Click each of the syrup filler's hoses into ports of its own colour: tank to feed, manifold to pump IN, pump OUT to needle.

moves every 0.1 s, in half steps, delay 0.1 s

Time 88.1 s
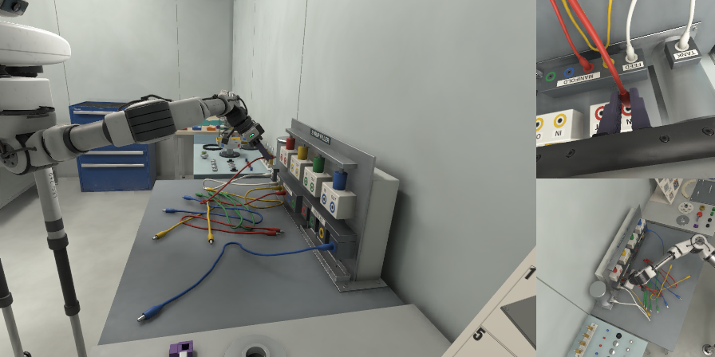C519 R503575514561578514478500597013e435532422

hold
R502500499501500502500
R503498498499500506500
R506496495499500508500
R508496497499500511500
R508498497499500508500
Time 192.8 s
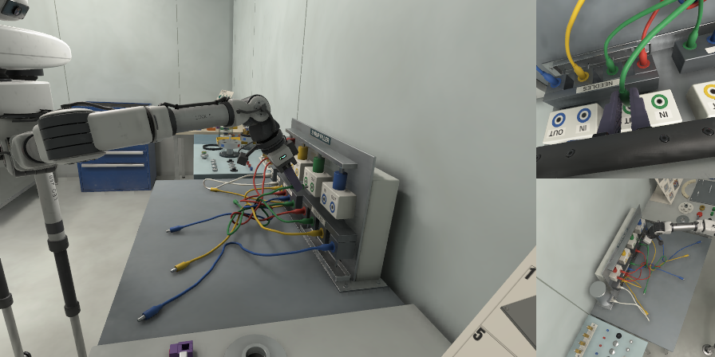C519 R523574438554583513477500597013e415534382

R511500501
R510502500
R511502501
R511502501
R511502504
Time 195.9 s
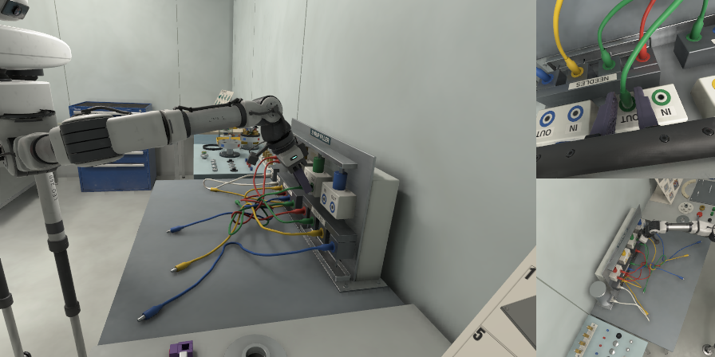C519 R528575440552585512477500597025e420537388

R497496500
R492490499
R484480495500504500500
R476470491500510500500
R462466484498522501500e476460488
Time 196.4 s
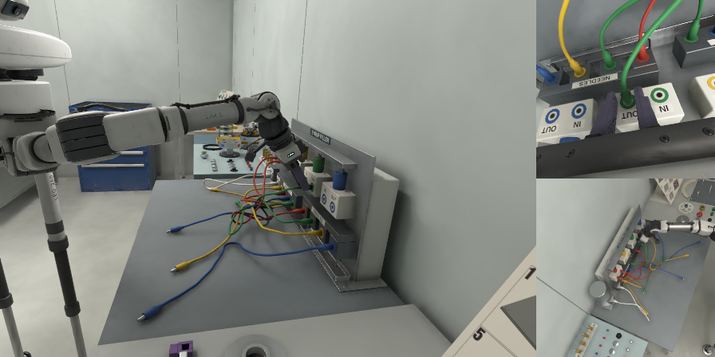C519 R526572439552585511479500598025e419536387

R450466478498534504503e473466485
R438474472498550504500e478486481
R430484468501562504500e485504481
R425496462501574504500e487500487
R420506458499580506500
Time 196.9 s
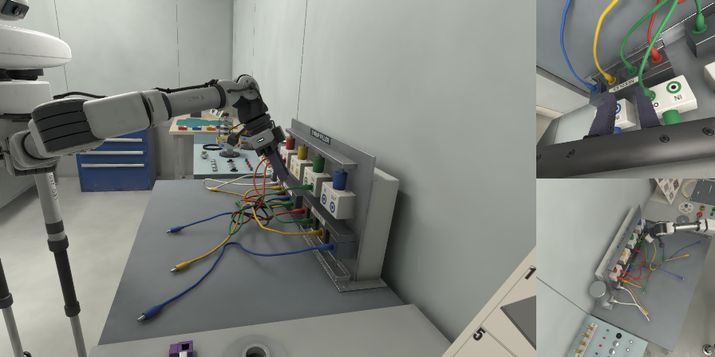C519 R511566432549587491519500598028e414530382

R419514456499584506500
R419520456501586504500e489478499
R418524455504586505500e489484496
R416526456504584505500e485484494
R416528456504584505500e482484493
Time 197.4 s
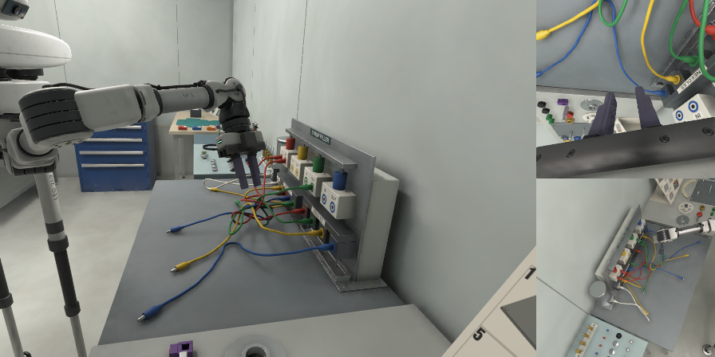C519 R490570421527589463581500559028e410526381

R417530458504584502500e480490487
R420534458504584502500e481504479
R421544460506582501500e478516471
R424560460504578499500e473524465
R428572462504572499500e469524463
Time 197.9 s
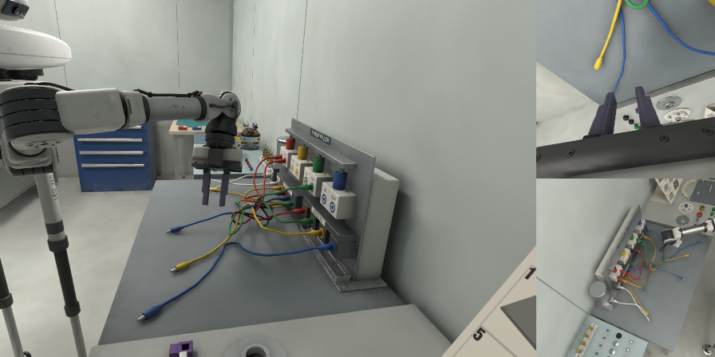C519 R470579410495591459599501490028e405526376

R438580469504564499500e468508472
R449582473502552499500e472506476
R461572479502540499500e481518479
R472560486502528499500e487526480
R485540494502516499500
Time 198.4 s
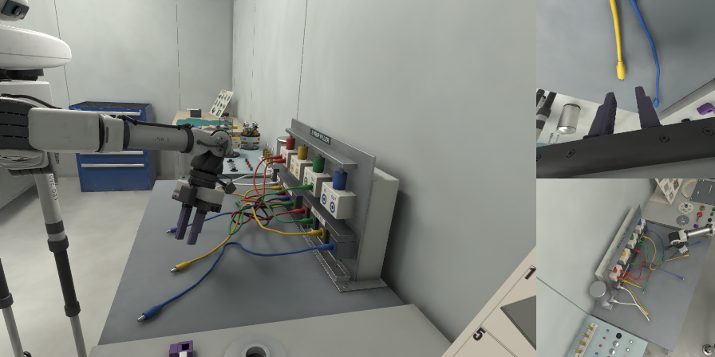C519 R456599403478592468583501445028e398530369

R493524498
R499510498500502500500
hold
hold
hold
R500506500
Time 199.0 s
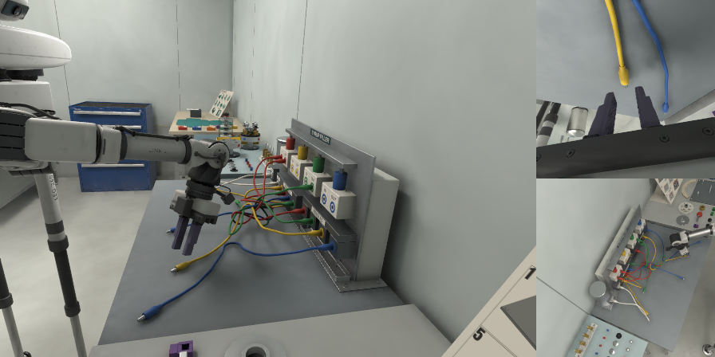C519 R454604403476592470581501441028e397533367

R501516502502500499500
R503528500502500496500
R503534500
R500534500
R501530502502500499500
